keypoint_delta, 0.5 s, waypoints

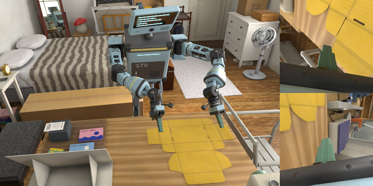R 89 809 898, 13 53 -84, 23 -84 -50, 0. L 459 876 994, 24 75 -62, -15 66 74, 0. Base. Camera 1767, -2 54 84, 100 3 0

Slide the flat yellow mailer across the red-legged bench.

R495571510480544540472550531 L542536464486486477475478473 B500500500
